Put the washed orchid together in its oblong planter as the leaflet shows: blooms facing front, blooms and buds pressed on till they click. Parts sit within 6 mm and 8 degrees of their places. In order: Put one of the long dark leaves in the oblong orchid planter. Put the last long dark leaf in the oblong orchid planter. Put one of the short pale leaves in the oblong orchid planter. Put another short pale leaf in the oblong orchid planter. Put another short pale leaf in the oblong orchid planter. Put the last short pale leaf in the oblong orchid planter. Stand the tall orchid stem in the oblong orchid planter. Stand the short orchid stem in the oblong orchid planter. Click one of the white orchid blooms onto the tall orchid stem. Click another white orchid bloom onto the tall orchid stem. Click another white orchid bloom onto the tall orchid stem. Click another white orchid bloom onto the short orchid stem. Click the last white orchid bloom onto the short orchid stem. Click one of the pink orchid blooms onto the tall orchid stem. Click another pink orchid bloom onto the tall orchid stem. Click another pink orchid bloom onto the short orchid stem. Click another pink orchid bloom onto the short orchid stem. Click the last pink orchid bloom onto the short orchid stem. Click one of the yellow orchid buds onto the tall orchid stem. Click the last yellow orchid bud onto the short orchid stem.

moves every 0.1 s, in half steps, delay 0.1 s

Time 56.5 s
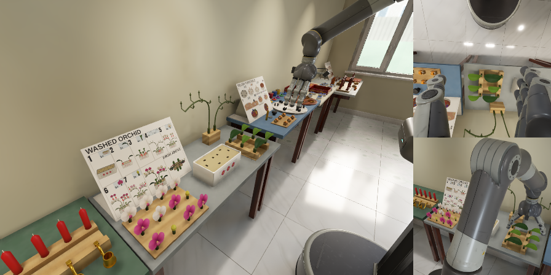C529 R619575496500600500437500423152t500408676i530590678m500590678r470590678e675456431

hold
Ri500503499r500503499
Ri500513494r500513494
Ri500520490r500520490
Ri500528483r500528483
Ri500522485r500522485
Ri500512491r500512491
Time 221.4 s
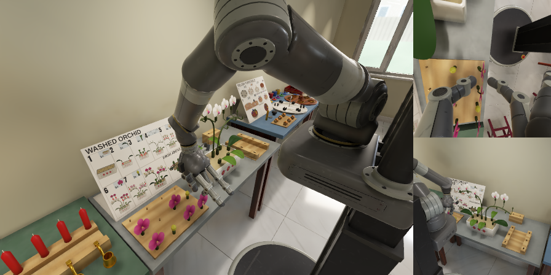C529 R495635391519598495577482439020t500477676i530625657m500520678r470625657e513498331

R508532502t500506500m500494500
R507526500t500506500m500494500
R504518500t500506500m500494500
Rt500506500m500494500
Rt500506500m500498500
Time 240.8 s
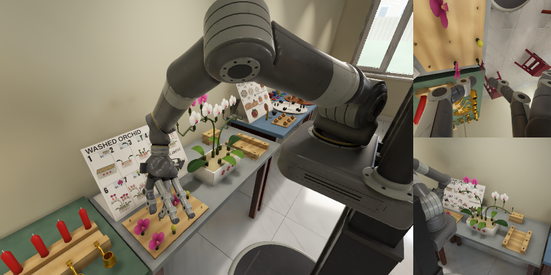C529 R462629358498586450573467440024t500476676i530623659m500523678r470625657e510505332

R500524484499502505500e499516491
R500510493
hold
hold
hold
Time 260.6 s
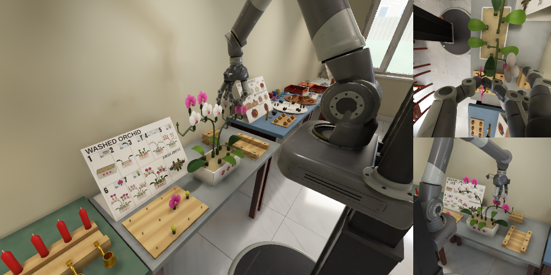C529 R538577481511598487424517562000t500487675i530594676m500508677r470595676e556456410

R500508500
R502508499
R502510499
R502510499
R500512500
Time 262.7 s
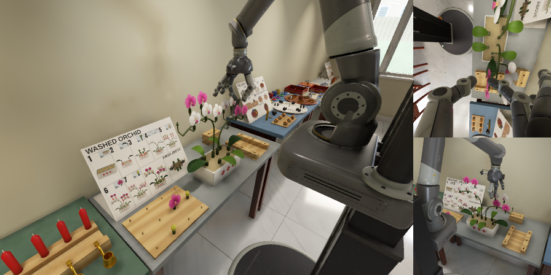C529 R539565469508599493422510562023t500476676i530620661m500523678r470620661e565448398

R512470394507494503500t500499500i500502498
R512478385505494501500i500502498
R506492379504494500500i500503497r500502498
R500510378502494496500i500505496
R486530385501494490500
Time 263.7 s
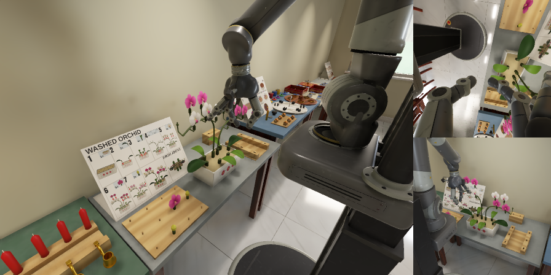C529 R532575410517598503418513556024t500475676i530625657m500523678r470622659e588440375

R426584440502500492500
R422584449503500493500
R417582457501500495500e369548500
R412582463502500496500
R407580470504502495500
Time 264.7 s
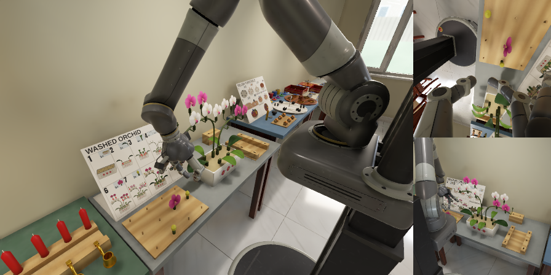C529 R484619390533594510422521558024t500475676i530625657m500523678r470622659e521471376

R419566498504502495500
R436556499505500497500
R458540500503500498500
R473526502
R485514502
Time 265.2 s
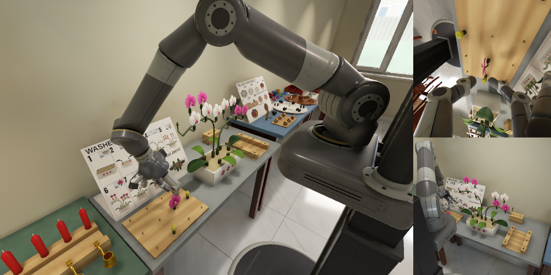C529 R467634389539591513424524560024t500475676i530625657m500523678r470622659e505494373

hold
hold
hold
hold
hold
R504510502t500502500m500498500r500502498
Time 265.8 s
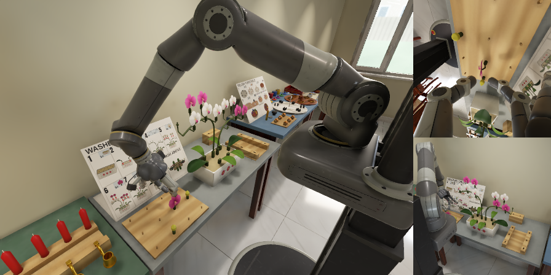C529 R466635389538592513423523560024t500475676i530625657m500523678r470622659e504496373

R508520502t500505500m500495500
R512526504m500495500
R512528504502498499500t500505500m500494500r500503497
R511524503t500505500m500494500
R507516503t500505500m500494500
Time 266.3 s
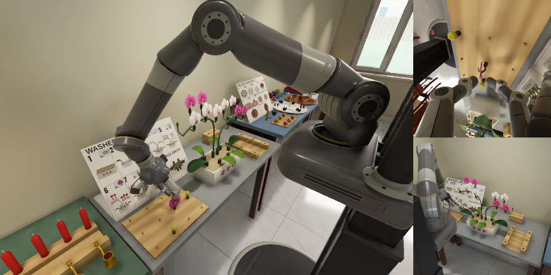C529 R468640390538591514423523560015t500480676i530625657m500518678r470621660e503499373

R504508502t500505500m500494500
Rt500505500m500494500
Rt500505500m500494500
Rt500503498i500499501m500493497
Rt500512494i500495504m500480489r500501499
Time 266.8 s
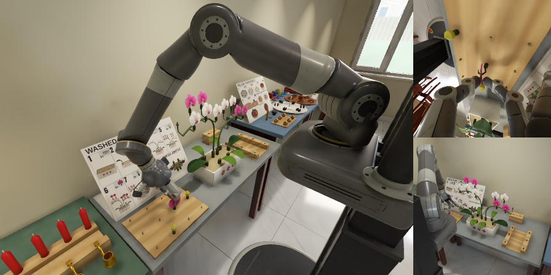C529 R469642390538591514423523560002t500486676i530625657m500511679r470621661e502500373

Rt500520489i500493506m500468481r500497502
Rt500523488i500493506m500466479r500494505
Rt500523488i500492506r500493505
R500496500i500492506r500495503
R500484500i500492506r500496503
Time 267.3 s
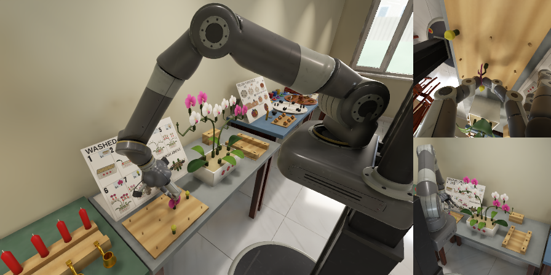C529 R469642390538591514423523560000t500487675i530617664m500509677r470613667e502500373

R503468501i500492505r500493504
R513460502499500503500i500492505r500493504
R526456500499502503500i500493504r500496502
R550440502499502503500i500493504r500496502
R572424503500502504500i500494503r500495503
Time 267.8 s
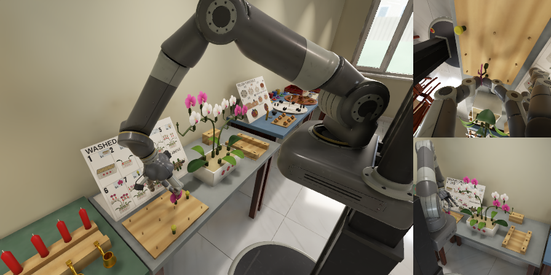C529 R472634390537592513423522560000t500487675i530605672m500509677r470604672e506492374

R589416504500504504500
R595416505500504504500t500522489i500496502r500496502
R595416510500502504500
R596416512500502504500i500497501r500499500
R596416519502502503500r500499500
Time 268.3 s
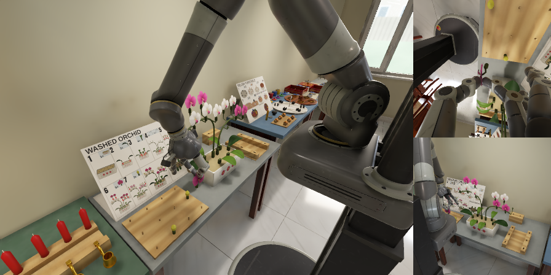C529 R495612392531594513423517562000t500487675i530598675m500509677r470598675e528464374

R590414525502502503500
R583414529501502502500i500499500r500497501
R580414535502502503500
R575412543502502503500
R571408550502502503500
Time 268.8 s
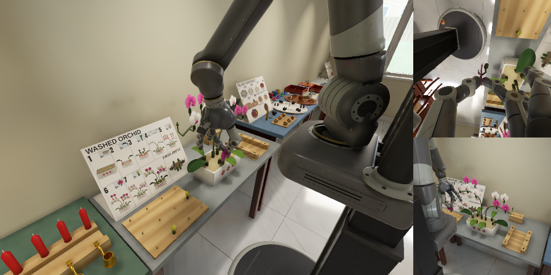C529 R519588399525596514423511563000t500487675i530595676m500509677r470595676e562445375

R564408562503502505500
R557412573505500504500
R543422586505498504500
R528434600505498504500
R509454614
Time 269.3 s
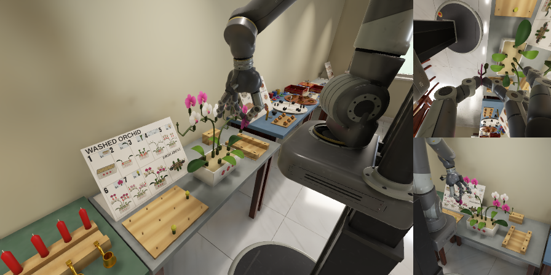C529 R536564417518597516423504563000t500487675i530595676m500509677r470595676e598440374

R491478623504498495500
R474506619501498490500
R467528607499498487500
R467544595500496484500
R467554588498496482500e378536565
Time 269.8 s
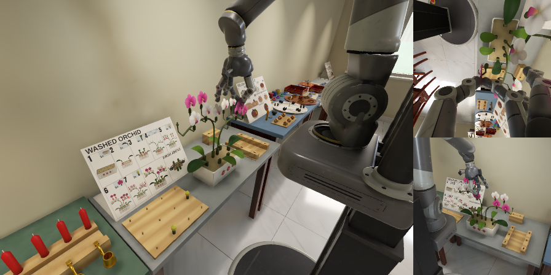C529 R533561447522596515422508562000t500487675i530595676m500509677r470595676e580441380

R467560576497496483500e397544577
R475562562498498485500e413544569
R481556542497498488500e431540549
R487540522
R495524510
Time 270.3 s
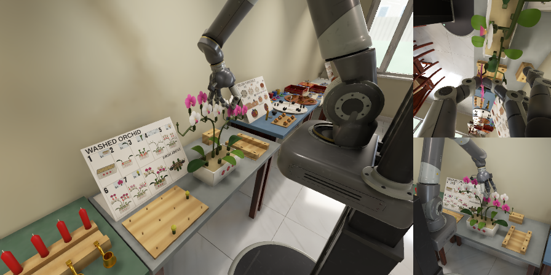C529 R527577465536592512423523560000t500487675i530595676m500509677r470595676e553452398

R500510504
R500502500502500499500
hold
hold
hold
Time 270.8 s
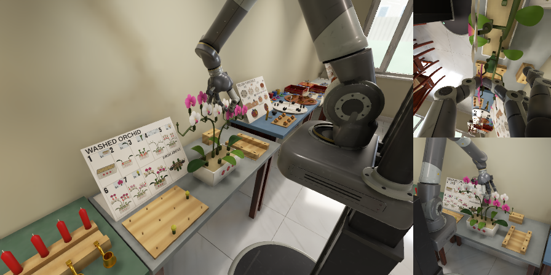C529 R526580466538592513423523560000t500487675i530595676m500509677r470595676e550454399

hold
hold
hold
R500504500
R501508497
R500510496
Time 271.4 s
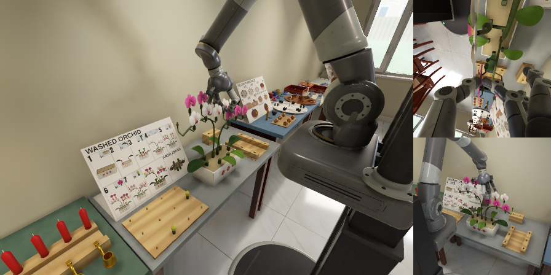C529 R526580467537592513423523560000t500487675i530595676m500509677r470595676e550454399

R498510497
R500510500
R504510502
R505510504
R504510502
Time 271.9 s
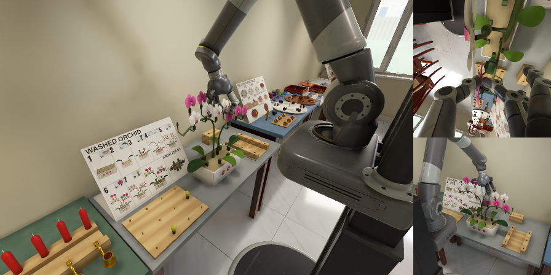C529 R526583466538592513423523560000t500487675i530595676m500509677r470595676e549455400

R500508500
R497508499
R498508501
R498508501
R500510500
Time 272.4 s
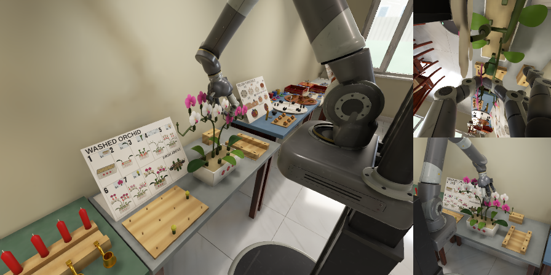C529 R526585466538592513423523560000t500487675i530595676m500509677r470595676e547456401

R500512500
R500514500
R500516500
hold
hold
R500510500t500512495m500482491
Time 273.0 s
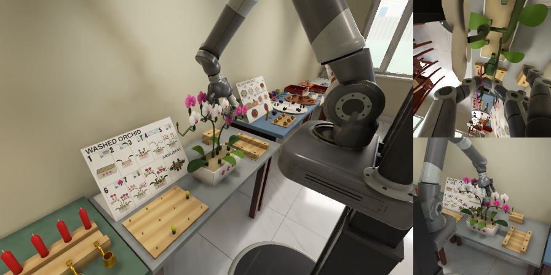C529 R526586467537592513423523560000t500487675i530595676m500508677r470595676e547456401

R500504500t500501500m500499500
R500502500t500499500m500501500
R500498500t500497500m500502500
R496486498t500496500m500503500
R490472495t500492500i500509496m500509500r500508496
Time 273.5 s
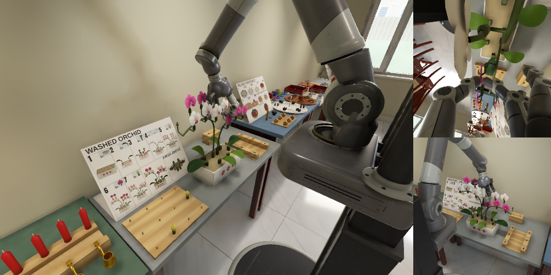C529 R526585466538592513423523560004t500484675i530595676m500511678r470595676e547456401

R489464490499502503500t500485500i500519490m500517500r500519490
R492460484501506506500t500488500i500520488r500520488
R502456466504516514500i500516489r500516489
R512450443505526523500i500512490r500511491
R518446426509534527500i500509493r500509493
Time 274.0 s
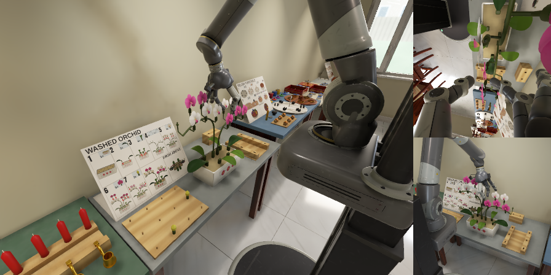C529 R524575460531594512427515567033t500471675i530617663m500528678r470616664e555451396

R519446416512540528500r500506495
R515456402513544525500i500503498r500503497
R510468390515546524500
R503486383514546519500r500501499
R498504382513544513500
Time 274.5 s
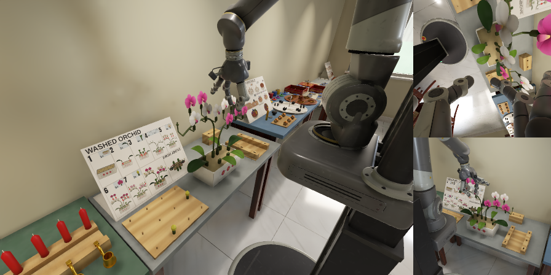C529 R528563434511598517459489590035t500470675i530625657m500528678r470624657e586440377

R485524387508538509500
R475542394504534507500
R466556402502528503500
R456566409498520501500
R448574419496514500500
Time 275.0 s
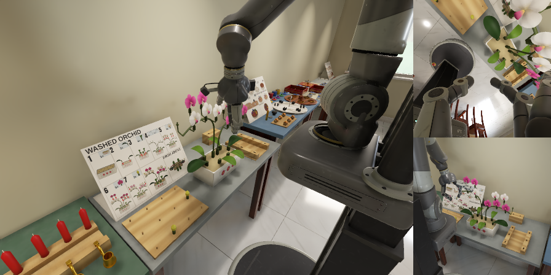C529 R522573404511597522491479597035t500470675i530625657m500528678r470624657e590440373

R443578427494508501500
R440580433492504502500
R436582438
R432584443493500504500
R432586446492498502500
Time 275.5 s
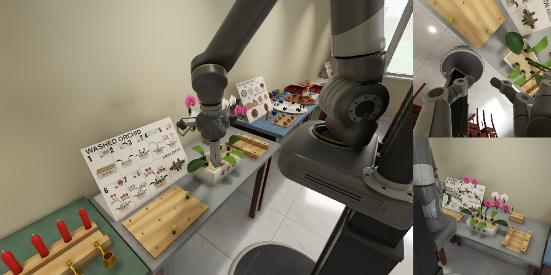C529 R506594385512598518497483598035t500470675i530624657m500528678r470624657e560446375

R432586450492496502500
R431588453492496502500
R432590455492496502500
R432592457492494502500
R436592460493494504500
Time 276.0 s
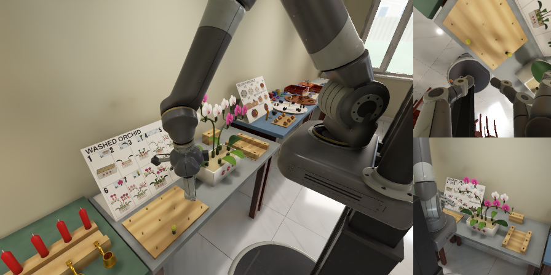C529 R488618371511599512495489599035t500470675i530624657m500528678r470624657e531462373

R441590466493494504500
R453580473494494501500
R462568481494496501500
R474548488495496503500
R484530493
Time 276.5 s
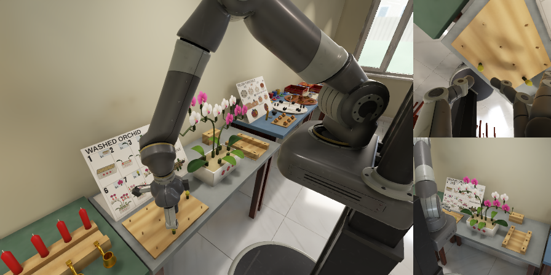C529 R475639363510599507490494599035t500470675i530624657m500528678r470624657e513482370

R492516498
R497506499
hold
hold
hold
R499512503t500504500m500496500
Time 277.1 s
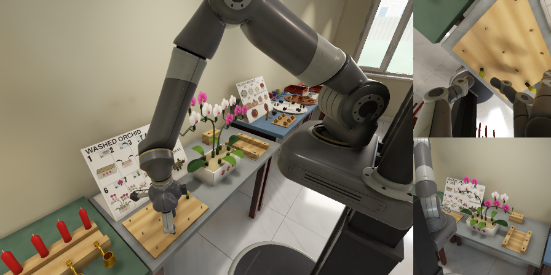C529 R473642362509599506489495599035t500470675i530624657m500528678r470624657e510485370

R499524503
R501532502m500496500
R501532502500502500500t500504500m500496500
R502526503m500496500
R504518502500500500500t500503500m500496500
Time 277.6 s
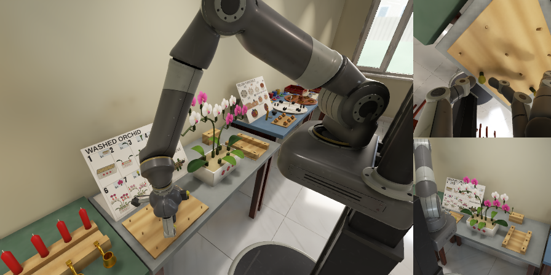C529 R473649362510599506490495599025t500475675i530624657m500523678r470624657e507490370

R500508500t500503500m500496500
Rt500503500m500496500
Rt500503501m500496501
Rt500503500m500496500
Rt500504501m500495500
Rt500503499m500493497
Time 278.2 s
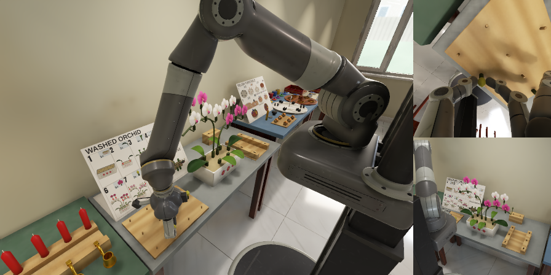C529 R473651362509599506490495599015t500479676i530624657m500517678r470624657e506492369

Rt500512495i500497503m500480491r500495505
Rt500520490i500493506m500468483r500493506
R500498500t500523489i500491508m500465481r500493506
R500484500t500523489i500492506m500465481r500490508
R501468502t500522490i500492506r500494505
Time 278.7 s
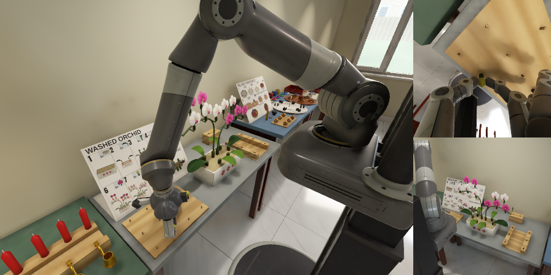C529 R473650362509599506490495599010t500481675i530618663m500515677r470615665e506492369

R499456505502496499500i500494504r500495503
R497446514502494499500i500498502
R490426525503490498500r500497502
R484406538505484497500r500494504e539444530
R480396548505482497500i500499500e545442536
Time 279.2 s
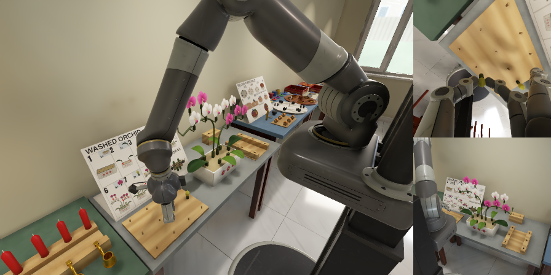C529 R471634367509599509483493598010t500481675i530608671m500515677r470608670e513482371

R481394556504484495500i500497502r500497502e548444532
R480396559502484496500i500496502
R478398560503484498500i500496502r500501499
R481398565503486498500
R483398569502490496500i500496502
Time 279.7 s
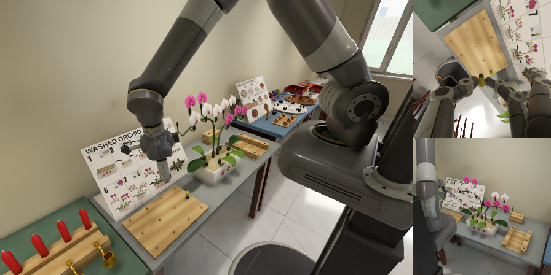C529 R466605382509599514468490594010t500481675i530603673m500515677r470604673e526466380

R490402572501496497500i500496502r500498501
R498404574499502498500
R510406578497508499500i500497501r500496502
R517408581496516500500
R523420580496522500500i500497501
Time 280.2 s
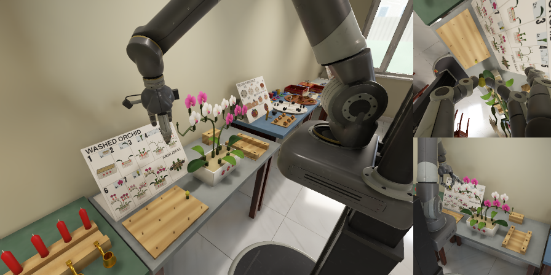C529 R466578403509599512469491595010t500481675i530598675m500515677r470601674e540456386

R525432576497524502500i500497501r500497501
R525452564497522502500
R522470552497520502500
R514494534497514499500r500497501
R506510517
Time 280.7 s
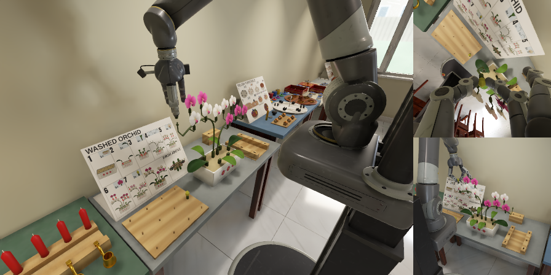C529 R472564420509599506489495599010t500481675i530595676m500515677r470598675e551451390

R500510504500502500500
hold
hold
hold
hold
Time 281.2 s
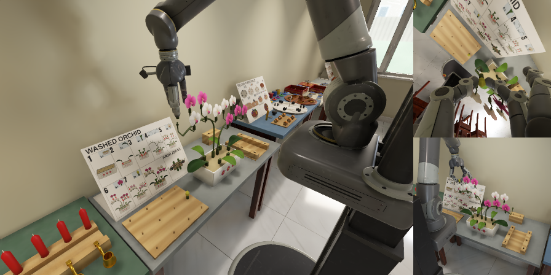C529 R472565421509599506491495599010t500481675i530595676m500515677r470595676e550452391

hold
hold
R500502500
R497506502
R495510503
R494510501
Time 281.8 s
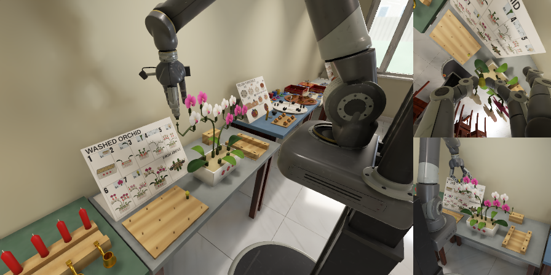C529 R472566422509599506491495599010t500481675i530595676m500515677r470595676e550452391

R496510500
R500508500
R505508501
R507510503
R503510501
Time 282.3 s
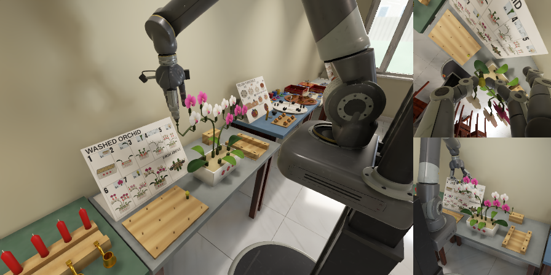C529 R472569422509599506491495599010t500481675i530595676m500515677r470595676e548453392

R500510500
R501510497
R503510498
R503510498
R502512499
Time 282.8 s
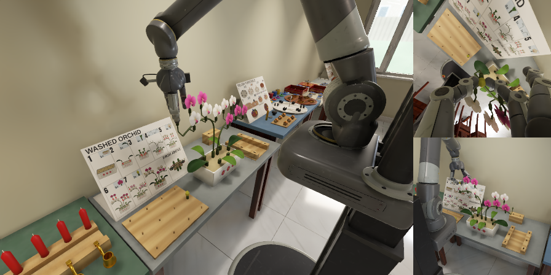C529 R472571422509599506491495599010t500481675i530595676m500515677r470595676e548453392

R501514502
R503518501
hold
hold
hold
R503508501t500518493m500471486
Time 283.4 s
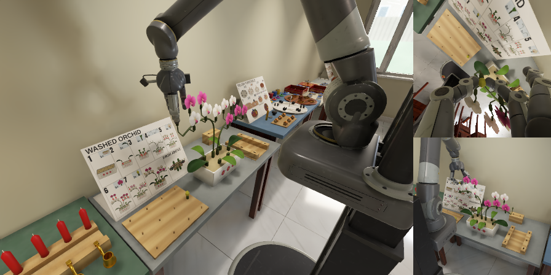C529 R472572422508599506491495599010t500482674i530595676m500515677r470595676e547453392

R503502501t500507498m500488496
R503500501t500499500m500501500
R503498501t500498500m500502500
Rt500497500m500502500
R501498502t500496500m500503500
